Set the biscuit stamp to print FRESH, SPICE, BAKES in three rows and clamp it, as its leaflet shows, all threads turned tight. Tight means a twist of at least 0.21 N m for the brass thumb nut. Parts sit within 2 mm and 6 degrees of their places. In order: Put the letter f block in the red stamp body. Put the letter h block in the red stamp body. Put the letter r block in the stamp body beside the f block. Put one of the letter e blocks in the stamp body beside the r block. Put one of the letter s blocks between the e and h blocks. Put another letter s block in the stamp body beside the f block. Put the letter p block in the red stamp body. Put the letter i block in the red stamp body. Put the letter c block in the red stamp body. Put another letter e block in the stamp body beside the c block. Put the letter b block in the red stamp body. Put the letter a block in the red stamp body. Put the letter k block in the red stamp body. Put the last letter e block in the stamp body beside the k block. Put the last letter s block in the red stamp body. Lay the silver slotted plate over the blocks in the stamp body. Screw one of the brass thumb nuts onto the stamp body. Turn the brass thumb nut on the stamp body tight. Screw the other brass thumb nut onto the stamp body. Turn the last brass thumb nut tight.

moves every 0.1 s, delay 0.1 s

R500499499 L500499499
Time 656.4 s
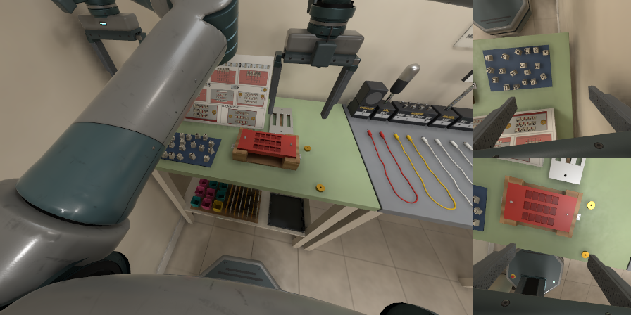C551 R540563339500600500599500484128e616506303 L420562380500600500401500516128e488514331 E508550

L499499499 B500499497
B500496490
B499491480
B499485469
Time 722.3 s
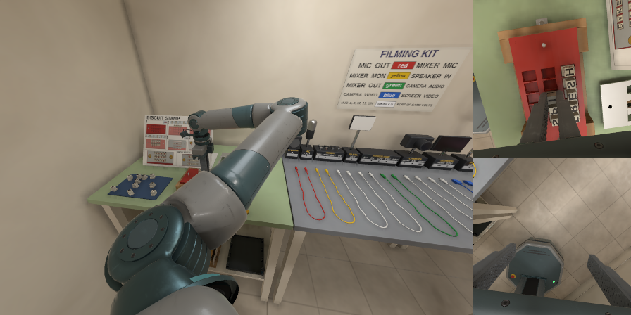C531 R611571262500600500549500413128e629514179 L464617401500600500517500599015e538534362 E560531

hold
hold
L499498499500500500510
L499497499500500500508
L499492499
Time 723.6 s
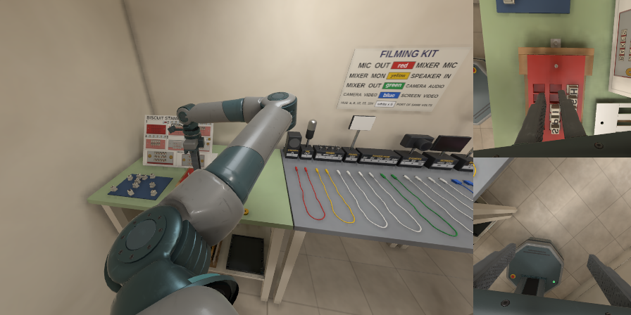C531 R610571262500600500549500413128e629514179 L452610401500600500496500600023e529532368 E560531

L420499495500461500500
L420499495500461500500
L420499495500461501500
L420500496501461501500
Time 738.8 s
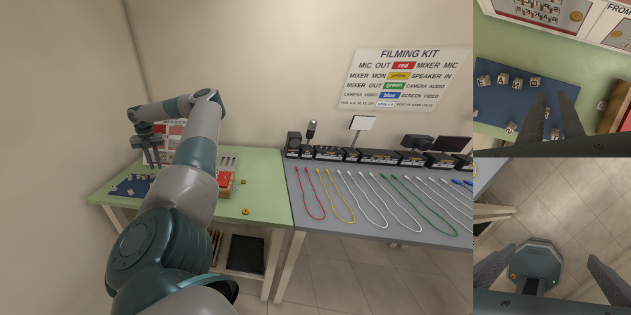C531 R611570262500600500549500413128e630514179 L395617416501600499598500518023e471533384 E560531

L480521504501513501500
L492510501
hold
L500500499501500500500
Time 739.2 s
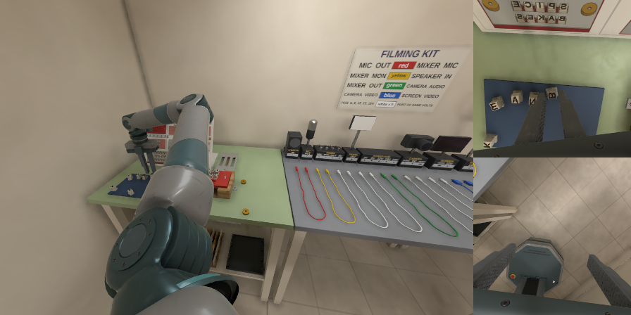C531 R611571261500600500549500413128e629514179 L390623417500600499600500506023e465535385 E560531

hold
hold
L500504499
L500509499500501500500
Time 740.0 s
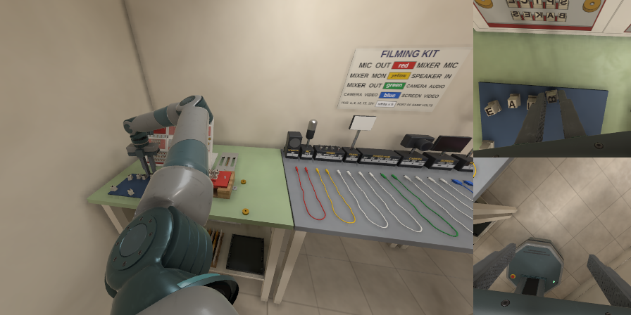C531 R611570261500600500549500413128e629514179 L390627417500600500600500505023e465537385 E560531

hold
hold
L499498499501500500477
hold
L499497499
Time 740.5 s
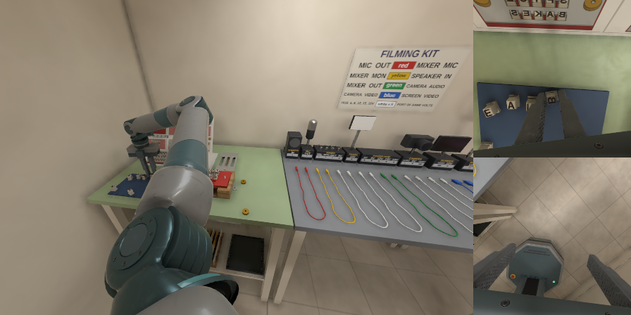C531 R611570261500600500549500413128e629514179 L390628417500600500600500505015e464537385 E560531

L500496499
L500491499
L500484499
L501470498500499500500
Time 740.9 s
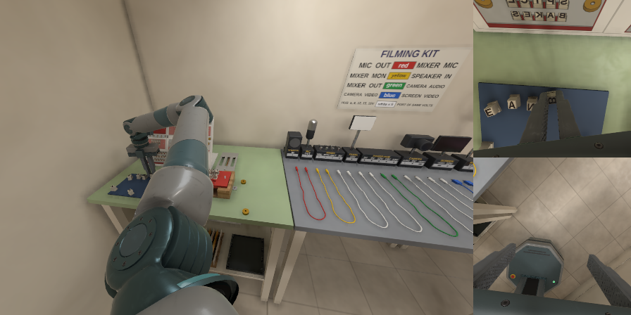C531 R611570261500600500549500413128e629514179 L390627417500600500600500505015e465537385 E560531

L506458497500497500500
L518452493500492500500
L533455488500485500500
L552468483499477500500
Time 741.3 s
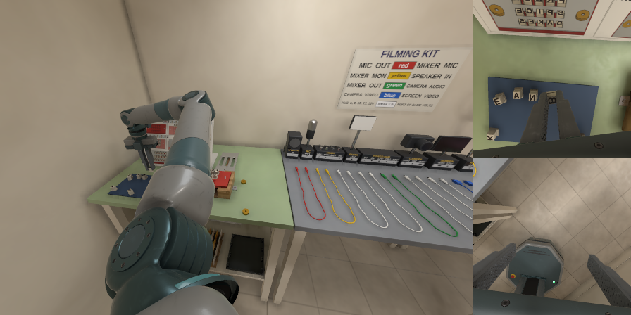C531 R611570261500600500549500413128e630514179 L393613416500600501599500511015e472530383 E560531

L566481479499470500500e571491493
L575492477499466499500e579499490
L579498476499464499500
L579500475499463499500
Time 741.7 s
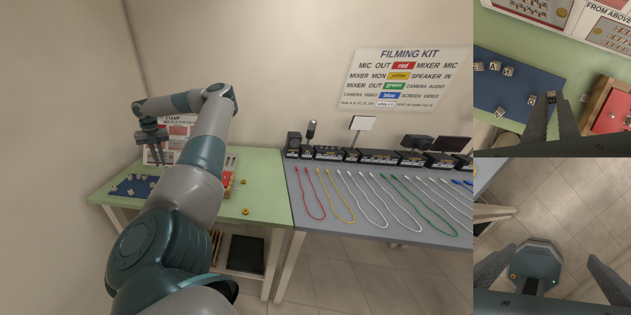C531 R611571262500600500549500413128e629514179 L415607410499600501590500544015e497527380 E560531

L579500474499463499500
L579499474499463499500
L580500474499463499500
L580500475499463499500
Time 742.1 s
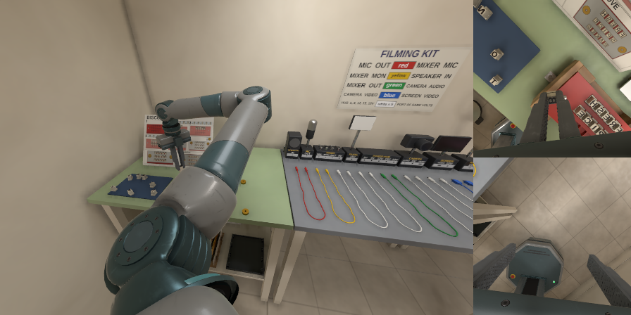C531 R611571262500600500549500413128e629514179 L442607401499600501563499578015e524530370 E560531

L577501475499465499500
L567502478499469499500
L554505482499475499500
L535507488499483499500
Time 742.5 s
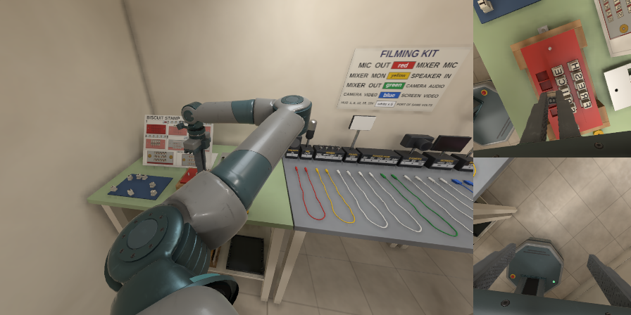C531 R611571262500600500549500413128e629514179 L466607394499600501528499596015e544535356 E560531

L519508493
L507505496500496500500
hold
hold
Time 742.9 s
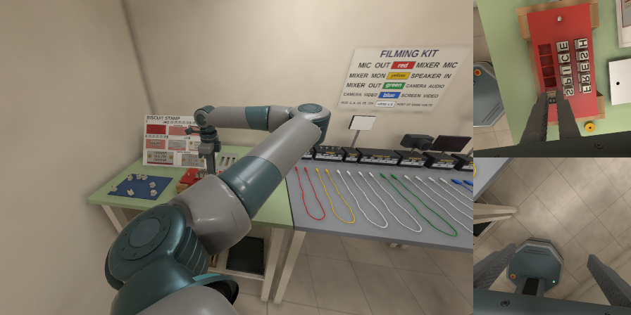C531 R610571262500600500549500413128e629514179 L473609391500600500517500599015e548537353 E560531

L499499499500500500500
hold
L499500499
L499505499
L499511499
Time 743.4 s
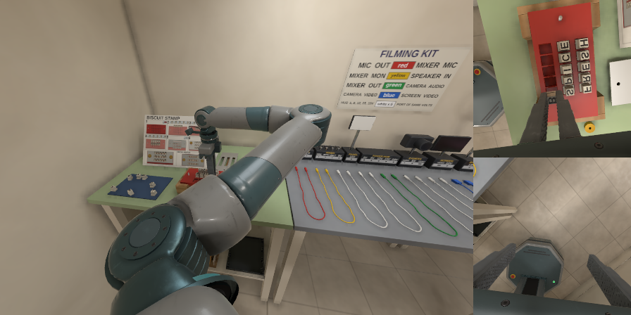C531 R611571262500600500549500413128e629514179 L473610391499600500516500599015e549537353 E560531

L499515499
L500515499
L500512499
L500508499
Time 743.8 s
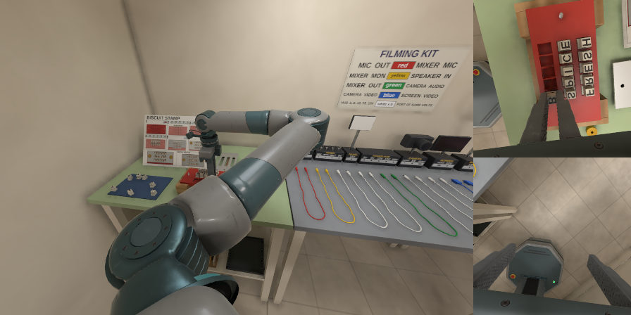C531 R611571262500600500549500413128e629514179 L473615391499600500516500599015e549541354 E560531

hold
hold
L499500499
hold
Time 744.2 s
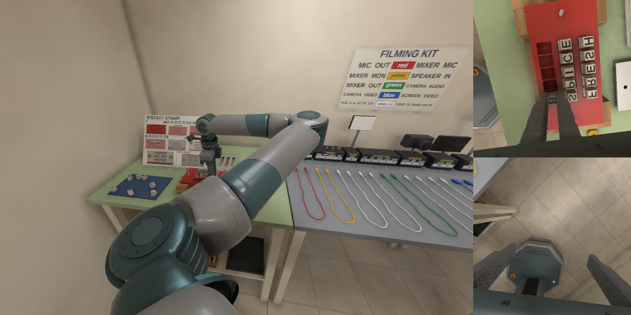C531 R611571262500600500549500413128e629514179 L473617391499600500516500599015e549542354 E560531

hold
L500498499500500500510
L500497499500500500508
L500492499
L499486499
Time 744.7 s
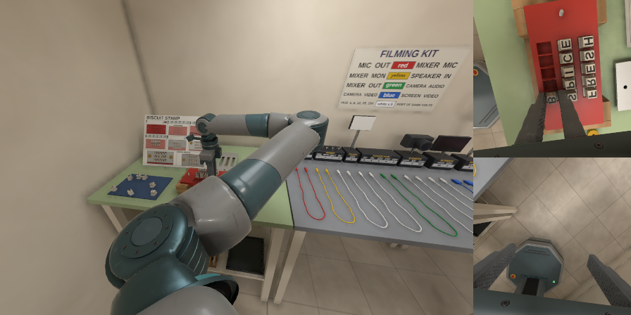C531 R611571262500600500549500413128e629514179 L473616391500600500516500599023e549541354 E560531

L495481500
L488480501
L472485505
L456492509500499500500
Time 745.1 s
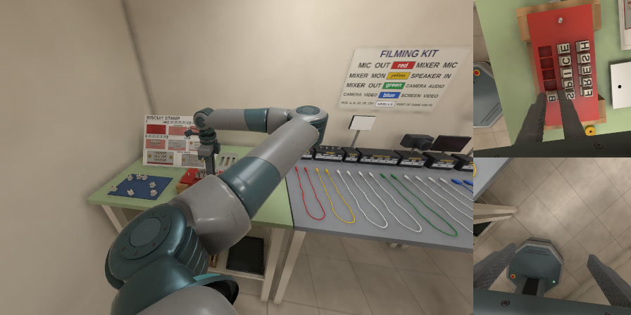C531 R610571262500600500549500413128e629514180 L470610392500600500516500599023e546537356 E560531

L439497514500498500500
L428499517500497500500
L422499517500497500500
L420499517
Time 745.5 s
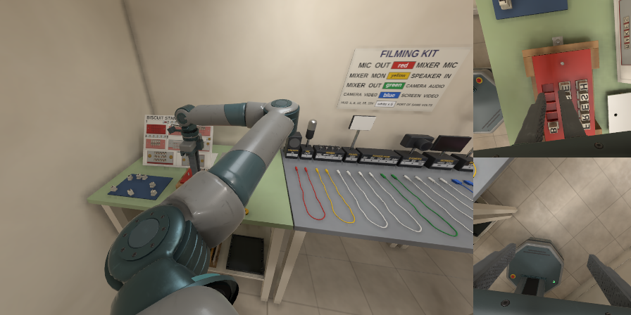C531 R610571262500600500549500413128e629514179 L451610397500600499514501599023e533536366 E560531

L420499517501498500500
L420499517501497500500
L420499518
L419499518501497501500
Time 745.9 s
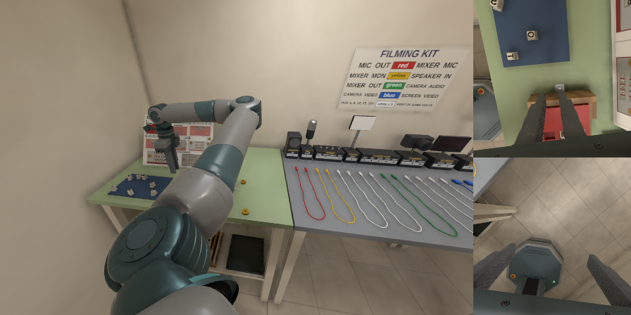C531 R611571262500600500549500413128e629514179 L421610404501600499510501599023e501536381 E560531

L419499518
L420501518501497501500
L421507518
L424515517502497501500
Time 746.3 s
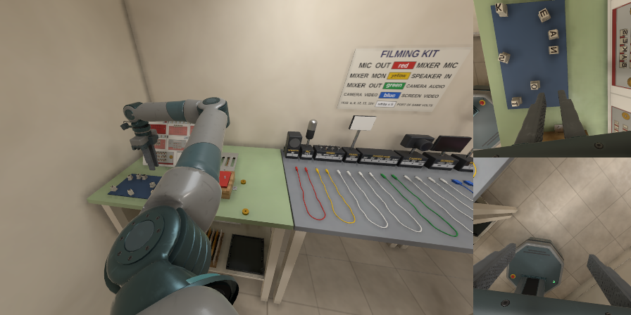C531 R611571261500600500549500413128e629514179 L397610410500600499508501600023e481538385 E560531

L433525515502498501500
L446530512502498501500
L465527508
L481520505
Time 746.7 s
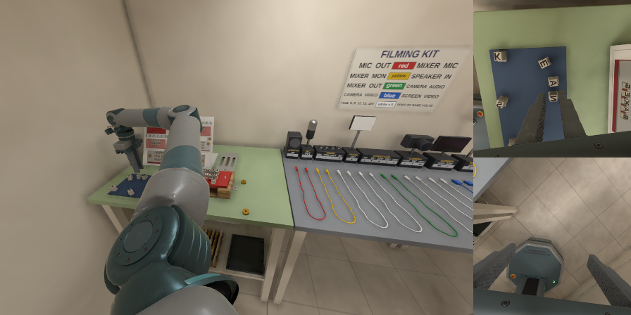C531 R611570261500600500549500413128e630514179 L375619415500600499506501600023e456544385 E560531

hold
L499503501
hold
hold
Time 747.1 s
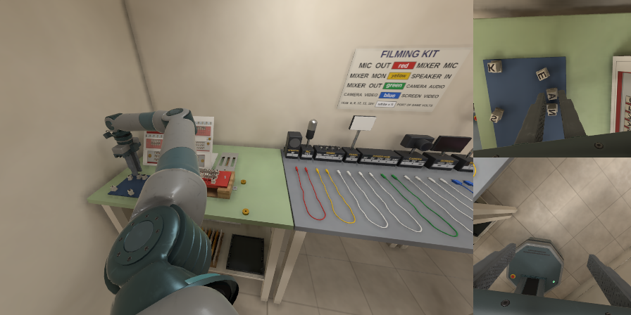C531 R611571261500600500549500413128e630514179 L372623417500600500505500600023e450547384 E560531

hold
L500505499
L500510499
L500513498
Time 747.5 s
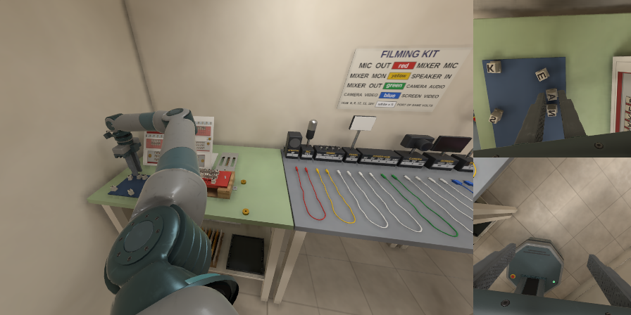C531 R611571261500600500549500413128e630514179 L372624417500600500505500600023e450547384 E560531

L500512498
L500508498
hold
hold
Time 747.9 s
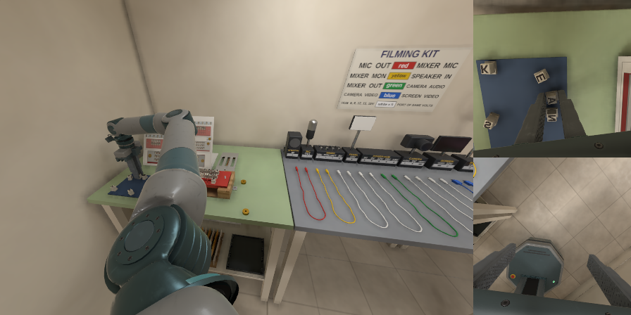C531 R611571261500600500549500413128e630514179 L373628417500600500505500600023e450548384 E560531

hold
L499498499500500500477
L499497499
hold
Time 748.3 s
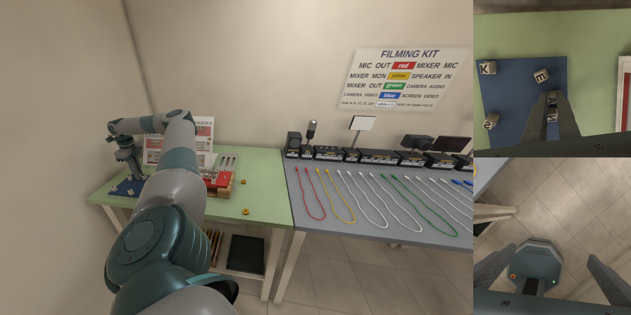C531 R611571261500600500549500413128e630514179 L373628417500600500505500600015e450548384 E560531

L500496499
L500492499
L500484499
L501471498
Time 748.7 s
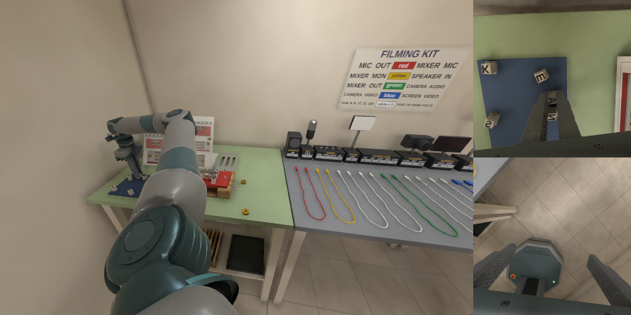C531 R611571261500600500549500413128e630514179 L372627417499600500505500600015e450548384 E560531

L505459497
L517453495
L532455492500501499500
L550467487
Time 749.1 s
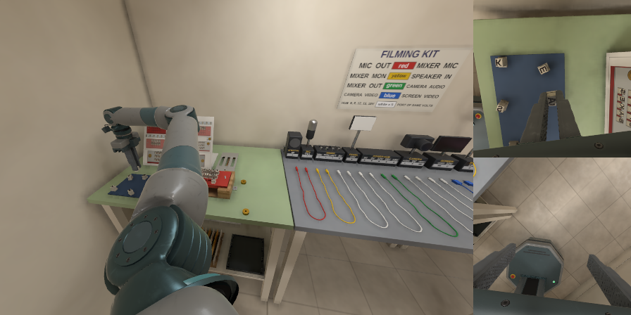C531 R611571261500600500549500413128e630514179 L376614416499600500505500600015e453544385 E560531

L564480483499502500500
L574491480499503500500
L578497479e583493496
L579499479499503499500e579497492
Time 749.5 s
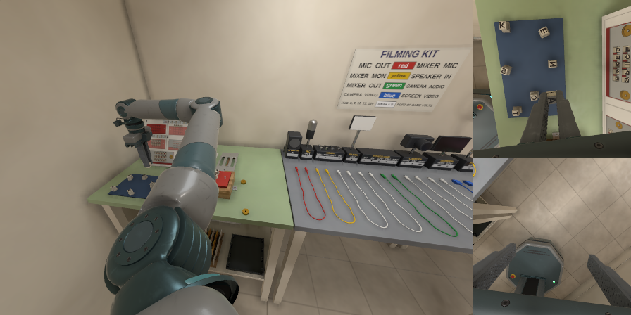C531 R611571261500600500549500413128e629514179 L397607411499600501508499600015e474538385 E560531

L579500479499503499500
L579500479499503499500
L579500478499503499500
L580500478
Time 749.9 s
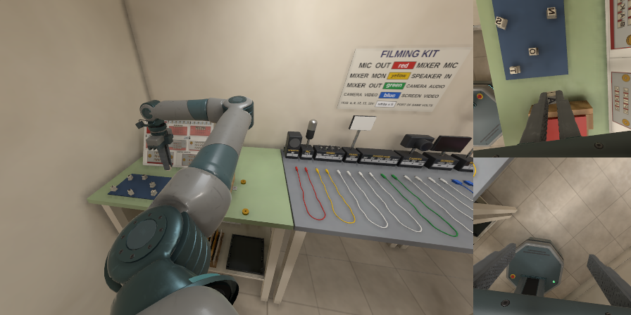C531 R611571261500600500549500413128e629514179 L423607404499600501511499599015e502536381 E560531

L579500479499503499500
L579500479
L576500480498503499500
L566502482
